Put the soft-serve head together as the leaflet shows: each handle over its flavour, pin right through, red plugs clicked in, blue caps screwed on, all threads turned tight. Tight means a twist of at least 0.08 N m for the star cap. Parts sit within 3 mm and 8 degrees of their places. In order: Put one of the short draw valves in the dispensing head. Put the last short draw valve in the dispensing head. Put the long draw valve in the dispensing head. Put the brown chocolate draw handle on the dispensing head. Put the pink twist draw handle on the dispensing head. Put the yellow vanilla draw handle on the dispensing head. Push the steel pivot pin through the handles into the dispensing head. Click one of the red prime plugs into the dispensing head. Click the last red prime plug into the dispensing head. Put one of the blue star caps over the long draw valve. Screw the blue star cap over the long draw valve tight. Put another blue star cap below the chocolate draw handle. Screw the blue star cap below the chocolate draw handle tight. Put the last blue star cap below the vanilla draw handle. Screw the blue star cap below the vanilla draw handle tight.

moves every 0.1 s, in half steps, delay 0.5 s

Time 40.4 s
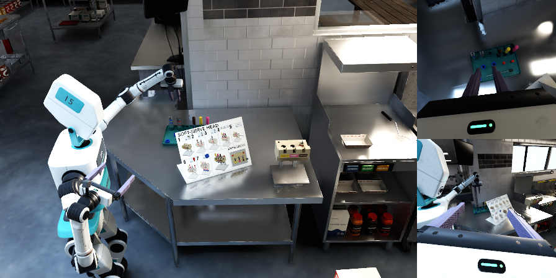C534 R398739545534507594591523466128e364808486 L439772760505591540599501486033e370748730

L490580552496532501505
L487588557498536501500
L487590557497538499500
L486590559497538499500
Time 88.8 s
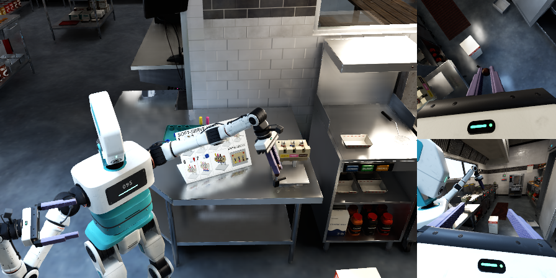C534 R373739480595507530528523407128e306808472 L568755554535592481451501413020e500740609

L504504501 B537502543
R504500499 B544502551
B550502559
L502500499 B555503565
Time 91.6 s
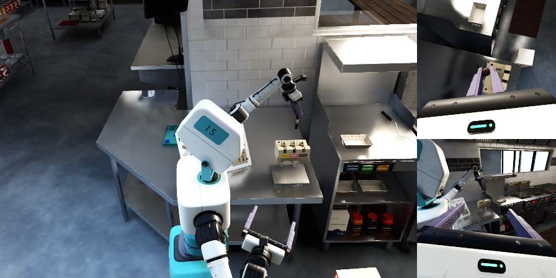C534 R550739476536507593590523464128e515808418 L613754674538591515537500407020e531740655

L517524442500476500500
L519532422500470500500
L520536420500470500500
L517536431498472501500
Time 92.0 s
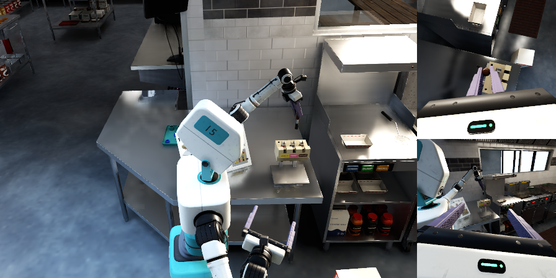C534 R550739476536507593590523464128e515808418 L613755673537591516538500408020e531741655

L511538456498482501500
L503536482
L499522498
hold
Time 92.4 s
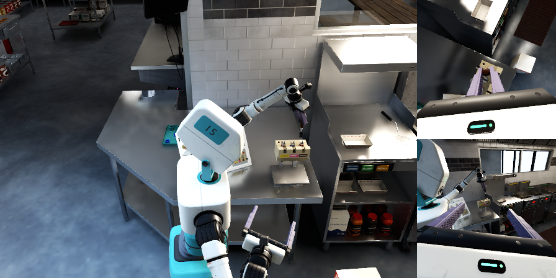C534 R550739476536507593590523464128e515808418 L617760662534591522553501415020e534744654

hold
hold
L499508498
L499516498500498500500
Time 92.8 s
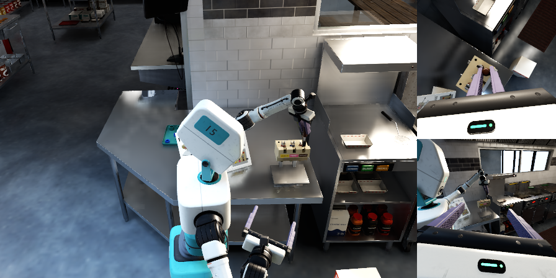C534 R550739476536507593590523464128e515808418 L619769652531591527564501423020e538748651

L500518500e492504509
L500516500
L500520500
L500528500
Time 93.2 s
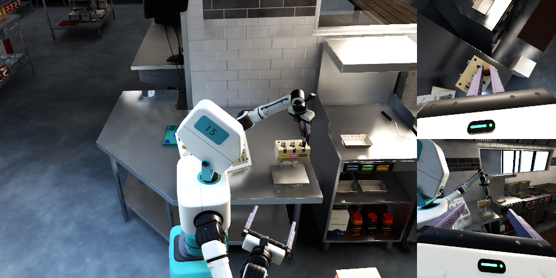C534 R550739476536507593590523464128e515808418 L619769651531591526564500423020e538748651

L500526500
L500520500
hold
L500502500
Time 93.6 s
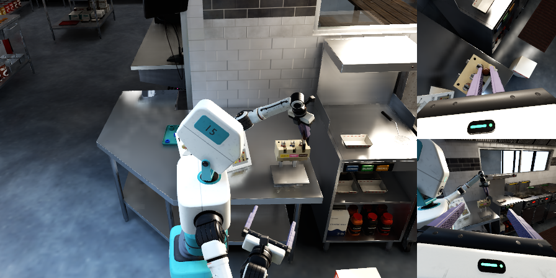C534 R550739476536507593590523464128e515808418 L619773651531591527565500424020e537750653

hold
hold
L500502500500500500510
hold
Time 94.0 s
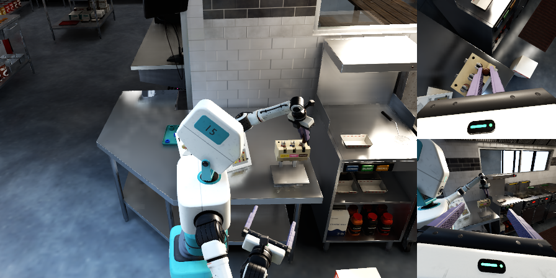C534 R550739476536507593590523464128e515808418 L619778651531591527565500424020e537753655

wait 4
L499490498
L497476497
L494458494
L491444492
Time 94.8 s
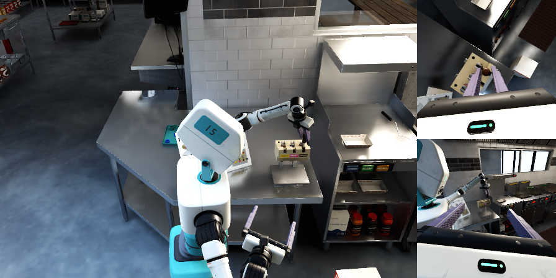C534 R550739476536507593590523464128e515808418 L619778651531591527565500424030e537753655

L485446505e490462495
L477460526500496500500e479464507
L469480554500492500500e466478524
L467502574500492500500e457496537
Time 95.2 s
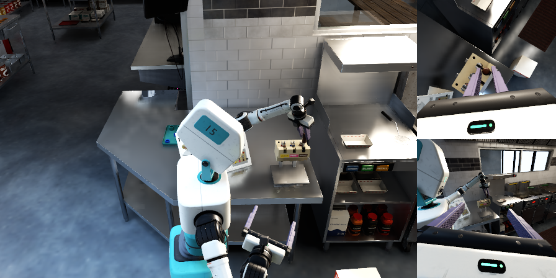C534 R550739476536507593590523464128e515808418 L619775651531591526565500424030e537752654

L466514583500492500500
L465518581500492500500
L472516568500492500500
L480510547
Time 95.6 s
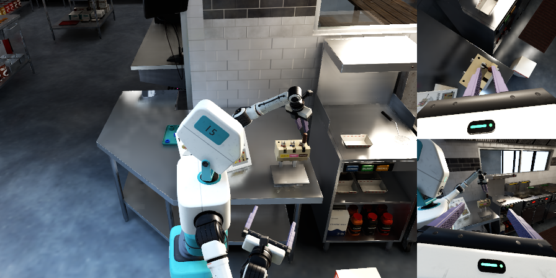C534 R550739476536507593590523464128e515809418 L615764654530591527566500425030e535745653

L490506527
L497502509502498499500
L499500503
hold
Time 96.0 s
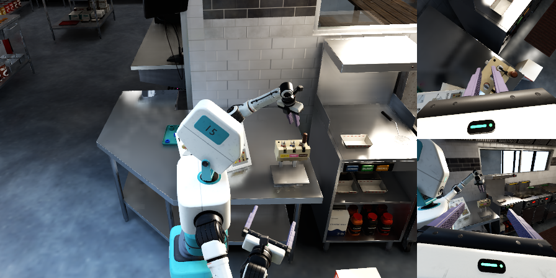C534 R550739476536507593590523464128e515808418 L607767672529591529571500429030e526746661

L500500500
B498500498
B492500491
B484500482
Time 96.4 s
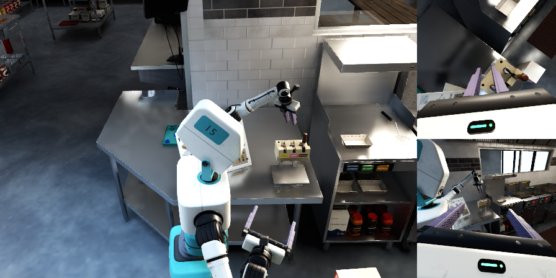C534 R550739476536507593590523464128e515808418 L605768677528591530572500431030e523748664

B476501473
L499498496500500500500 B469501465
R497500499 B462501456
R497500499 B455502448
B449503442
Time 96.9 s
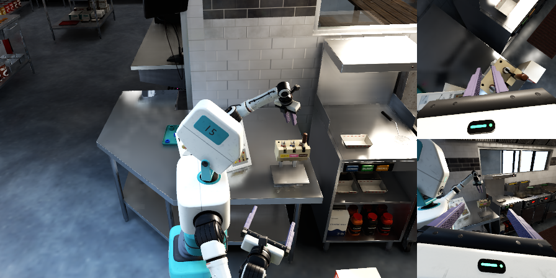C534 R549739476536507593590523463128e512808417 L605769676528591530572500430030e523748663

L498498501 B444503436
B439504431
R497500499 L499498498 B436504427
B434505424
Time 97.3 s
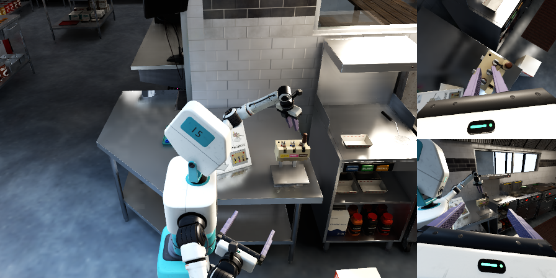C534 R528739468546507588585523453128e486809414 L606769660531591526564500423030e523748657

B432505422
B431505421
B432505422
B433505423
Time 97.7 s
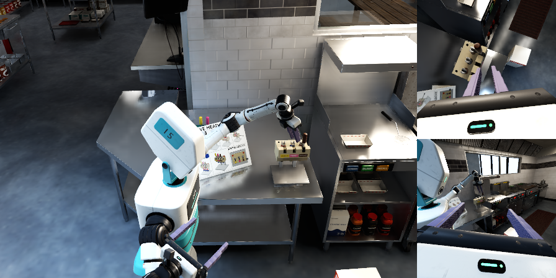C534 R488739459563507578575523437128e436809415 L602769632536591520547501412030e520748645

L503502501 B435505426
B438504429
B443503434
B447503439
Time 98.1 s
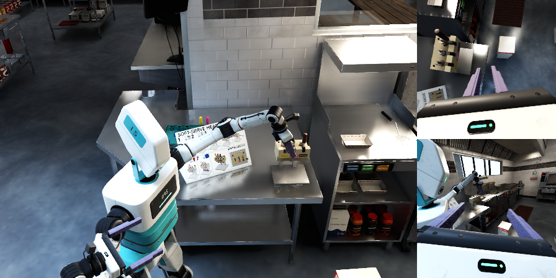C534 R437739460580507560557523421128e377809429 L590768600539591511525501403030e514747633

R504500499 B453503446
B459502453
L503502501 B466501461
L503502501 B473501469
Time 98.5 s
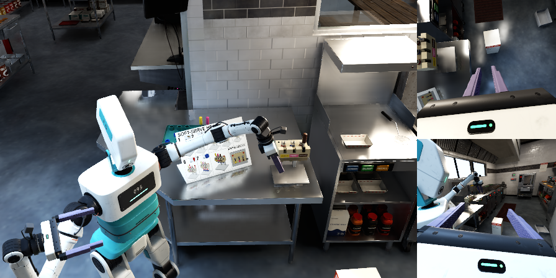C534 R396739470590507543540523411128e325809456 L574768576541591502505501400030e505747622

R504500499 B481500478
B489500487
L502502499 B496500497
R503502497 B498500507
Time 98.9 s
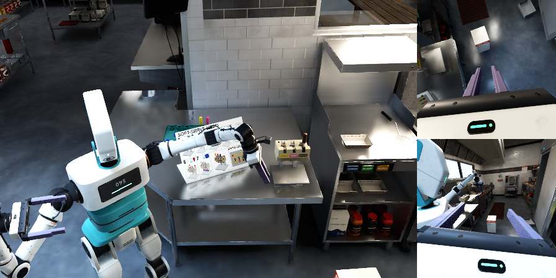C534 R359739488597507524522522405128e291809483 L555768557541591494485501401030e498748616

B496500518
B492500529
R501498504 L500498506 B489499540
B486499549
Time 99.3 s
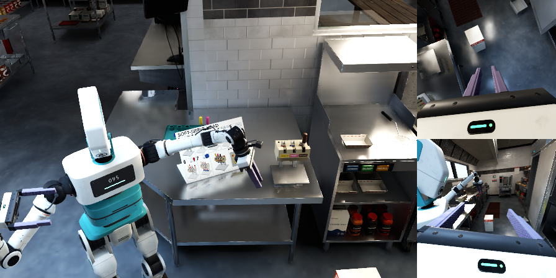C534 R347739496598507517515522404128e278808496 L547768551540591491478500402030e494748614

B484499557
L501500502 B482499564
B481499570
R500500500 B480499574
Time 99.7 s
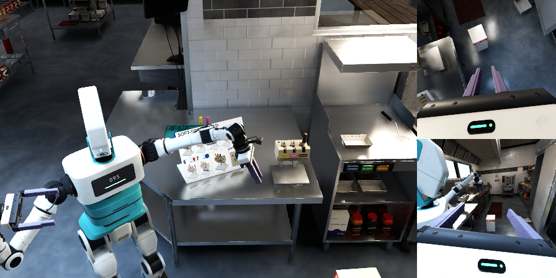C534 R351739496597507522520523405128e283808493 L548768562540591493483501402030e492748623

B480499576
B479498576
B479498575
B480499573
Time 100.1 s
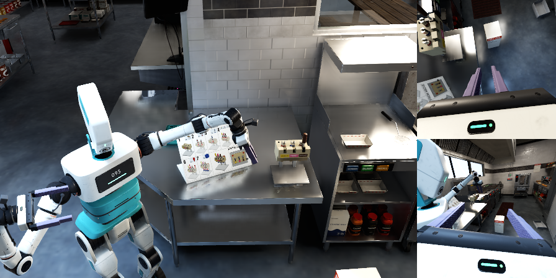C534 R363739501592507538536523410128e296808486 L546768600541591500500500400030e480748650

B482499568
B484499562
B486499555
B488499547
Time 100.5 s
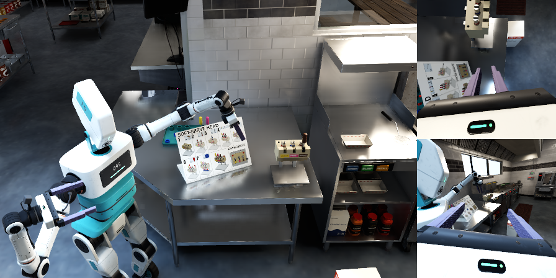C534 R377739509582507556554523419128e317808480 L535768643540591508520500402030e457748683

B490500537
L501500497 B493500526
R499500498 B496500515
R499502496 L503500495
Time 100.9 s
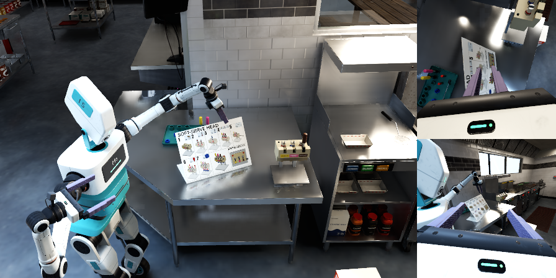C534 R390739522566507575572523434128e336808479 L511768690537591518543500410030e431748707

hold
R500500500
hold
hold
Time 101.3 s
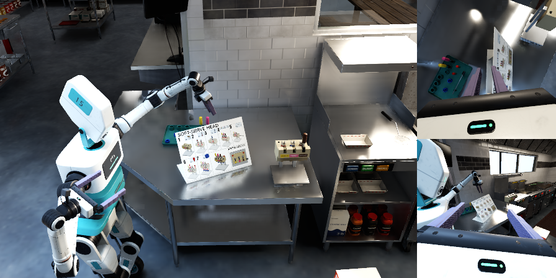C534 R395739529557507582579522443128e347808481 L496768711535591522553500415030e414748718

hold
L497510516
L493522536500502500500
L490536558
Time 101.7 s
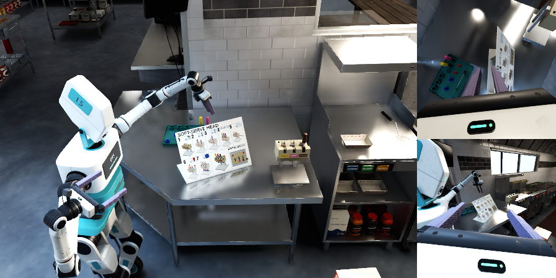C534 R395739529556507582580523444128e348809481 L495768712534591523554500416030e413748718

L488546573500504500503
L487550582500504500500
L484552585500504500504
L482554588500504500500
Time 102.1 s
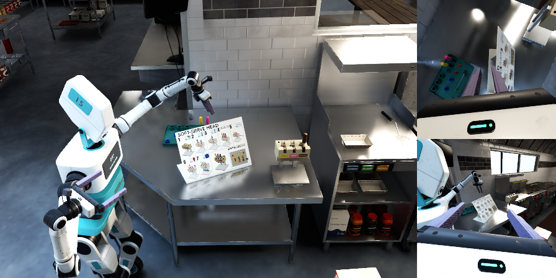C534 R395739529556507582580523444128e348808481 L495769713534591523554501416030e412748719

L484554587500504500506
L484554587500504500500
L484552585500504500500
L484552585
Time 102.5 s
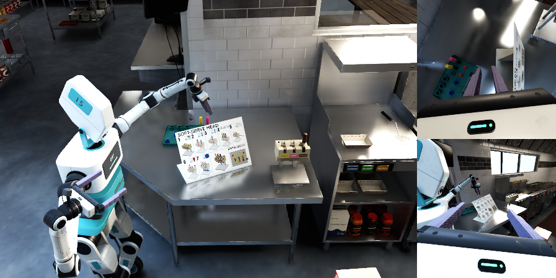C534 R395739530556507582580523444128e348808481 L492779728535591522552500415030e405755727

L484552587500504500500
L484554587500504500500
L486552585500502500500
L489548575500502500500
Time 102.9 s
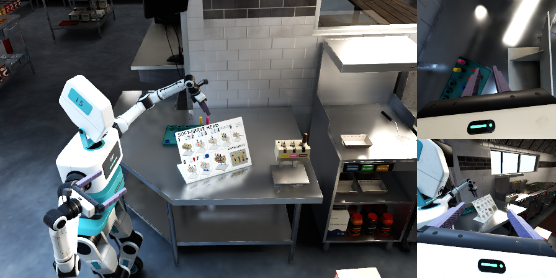C534 R395739530556507582580523444128e348808481 L488791748535591520549500413036e396761734

L493544561502502499500e499500498
L502540537502502499500
L508532518
L506520506
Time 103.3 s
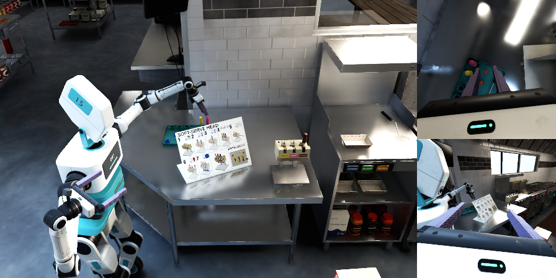C534 R395739530556507582580523444128e348808481 L484803767535592519547500412036e391764737

L503506501
hold
hold
L506514504
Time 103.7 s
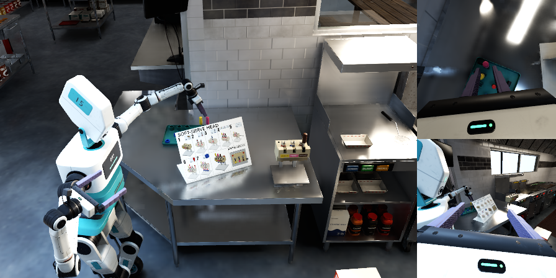C534 R395739530556507582580523444128e348808481 L482812780536592518545500411036e391765736

L513528506
L517538507
L517540507
L515534508
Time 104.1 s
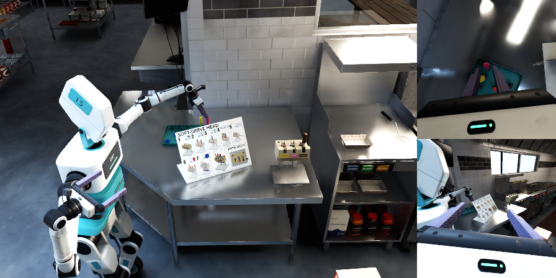C534 R395739530556507582580523444128e348808481 L483815781536592518545500411036e393766736

L512526504
L505516503
hold
L500500500
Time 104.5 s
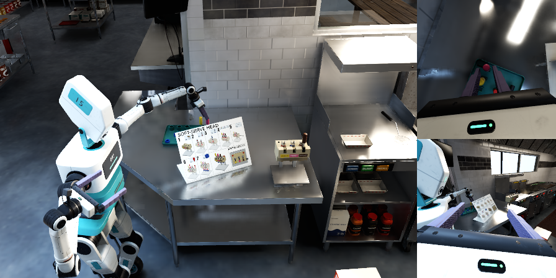C534 R395739530556507582580523444128e348808481 L485819782536592518545500411036e396767734

L500500500500500500464
hold
hold
hold
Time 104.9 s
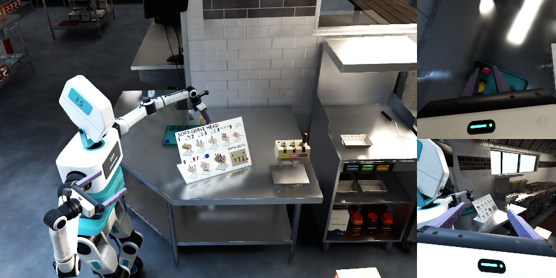C534 R395739530556507582580523444128e348808481 L488827784536592518545500411036e400769732

hold
hold
hold
hold
L500478500
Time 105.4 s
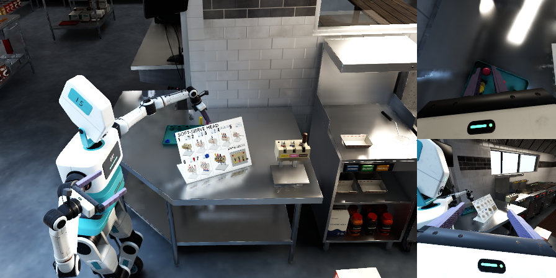C534 R395739530556507582580523444128e348808481 L488827784536592518545500411030e400769732

L500456500
L502440499
L501432497
L501426489
L500422481
L502416468
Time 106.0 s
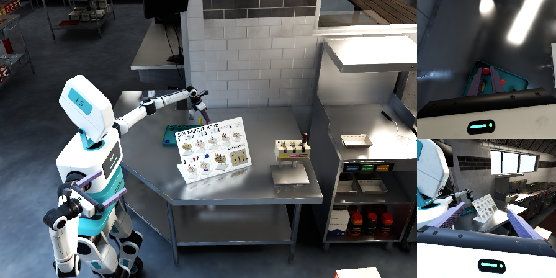C534 R395739530556507582580523444128e348808481 L488825784536592518545500411021e400768732

L503408457
L501404453e505458490
L500402454
L498402456
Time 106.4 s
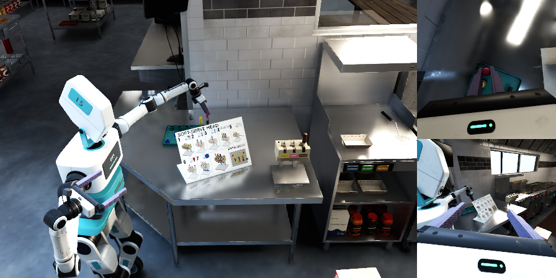C534 R395739530556507582580523444128e348808481 L488810783536592518545500411021e401763731

L495402459
L485402467500500500500
L472404480
L453420503
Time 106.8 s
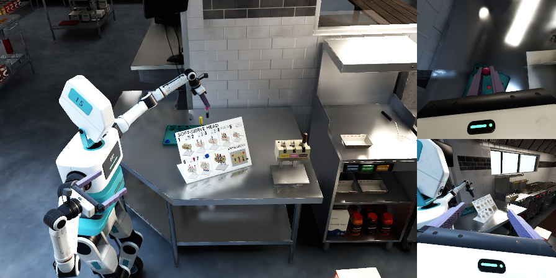C534 R395739530556507582580523444128e348808481 L489790774536591518545500411021e402755729

L440440524
L447468530
L463490527
L482500516
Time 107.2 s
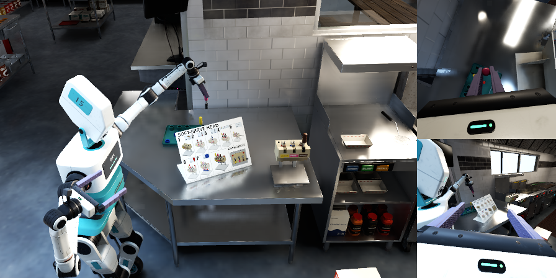C534 R395739530556507582580523444128e348808481 L487768765536591518545500411021e405745724

hold
hold
hold
L500500500
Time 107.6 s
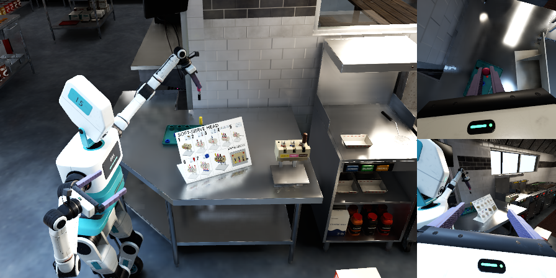C534 R395739530556507582580522444128e348808481 L476754768537591518545500411021e401739724

B501500497
B504500489
B508500477
L503500497 B513500465
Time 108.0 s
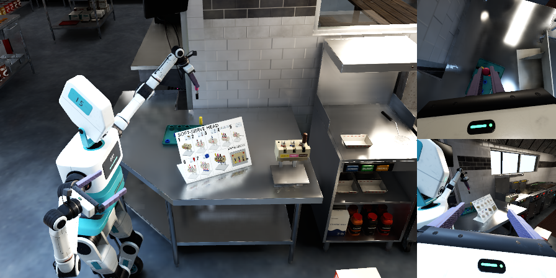C534 R395739530556507582580523444128e348808481 L473754770536591518545500411021e400739725

B517499454
R499500498 L503500497 B520499445
B522499438
L501498497 B525498432
L501500497 B526498427
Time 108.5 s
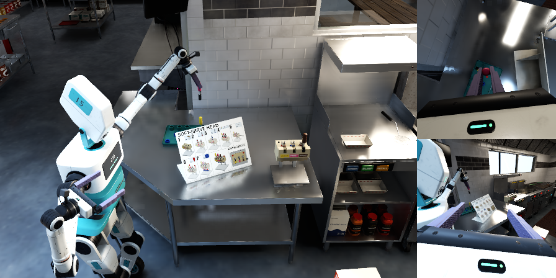C534 R394739528559507580578522441128e345808480 L480754765537591517542500409021e405739723

R501502497 B527498425
B527498425
L500498500 B526498427
B525499430
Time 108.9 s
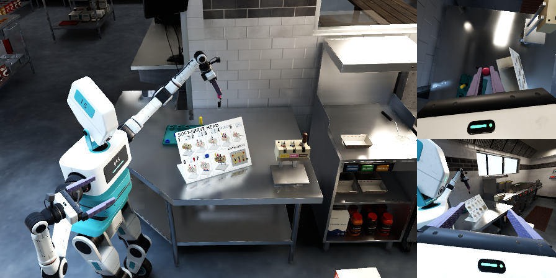C534 R388739517572507569567523429128e332808479 L513754737539591511526500404021e432739708

B523499436
B520499444
L499498503 B517499453
L497498505 B513499462
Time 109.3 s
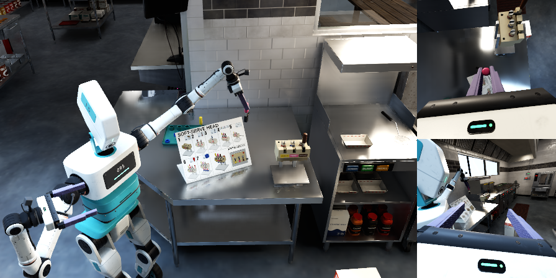C534 R379739506584507554551523417128e314809480 L545754696540592503507500400021e464739680

B509500473
B505500486
R503498501 L500500506 B504500498
B509500509
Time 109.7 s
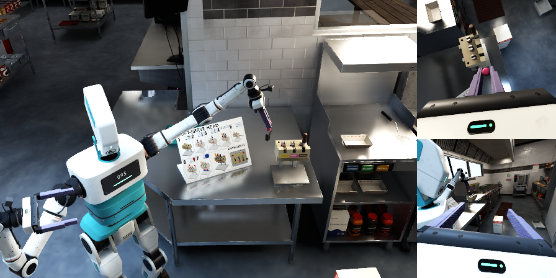C534 R366739496594507533531523408128e299809485 L572754643540592494484500401021e486739650

B519500519
R503502497 B530501529
L503502497 B540502539
L503502501 B548502547
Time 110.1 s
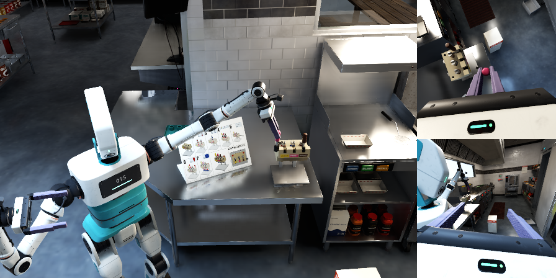C534 R360739493597507525523523405128e293809488 L578754622539592490475500403021e493739637

R504500501 B555502553
L500502500 B560503558
B563504562
L501502502 B565504564
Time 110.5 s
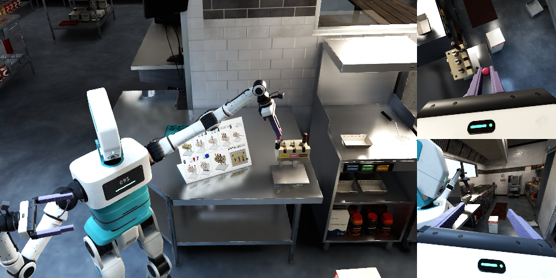C534 R371739487595507530528522407128e303808478 L581754628540591492480500402021e495739638

B565504564
B563504562
B559503558
L501500502500498500500 B554503553
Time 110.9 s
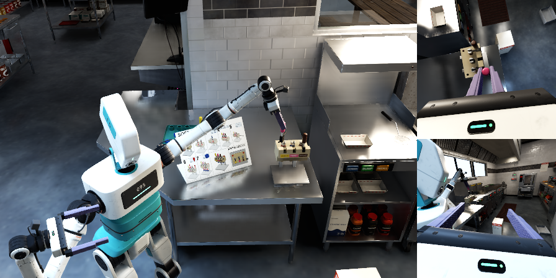C534 R404739471589507545543523412128e339808452 L588754645541591499496500400021e503739641

B547502547
B539501539
B530501530
L497498499 B520501520
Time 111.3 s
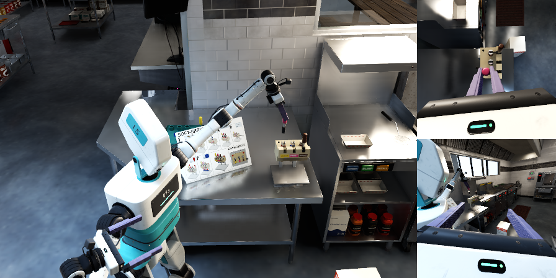C534 R443739461580507560557523421128e388808428 L594754664540591505514500401021e511739647

B509500509
R494500500 L499498498500502500500
R493500498 L497496497
hold
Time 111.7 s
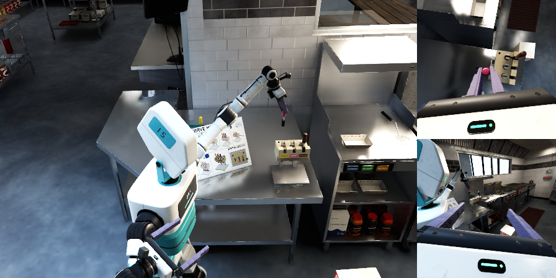C534 R479739458569507572569523431128e427808417 L596754682539591512530500405021e516739651

hold
hold
hold
L504504480500498500500
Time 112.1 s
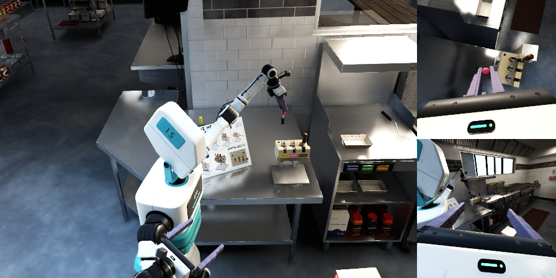C534 R490739459566507575572523435128e437808416 L596754688538592514534500406021e517739652

L512510458500494500500
L519518435500490500500
L524522412500488500500
L526526401498488501500
